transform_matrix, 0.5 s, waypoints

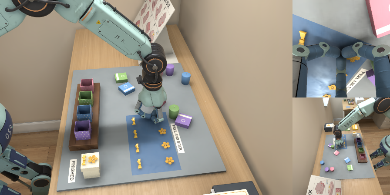R 589 -69 16, 1 0 -100, 98 -19 1, 4, tips 0 -11 132, 9 5 132, -9 5 132. Base. Camera 438 -690 673, 15 74 -66, 98 -20 1
matrix: 0.193 0.981 0.007 0.589 0.981 -0.193 -0.001 -0.069 0.000 0.007 -1.000 0.016; gripper: 0.004; thumb: 0.000 -0.011 0.132; index: 0.009 0.005 0.132; middle: -0.009 0.005 0.132
base: 0.000 0.000 0.000

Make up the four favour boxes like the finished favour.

matrix: 0.238 0.971 0.007 0.607 0.971 -0.238 -0.001 -0.034 0.001 0.007 -1.000 0.034; gripper: 0.000; thumb: 0.000 -0.009 0.131; index: 0.007 0.004 0.130; middle: -0.006 0.004 0.131
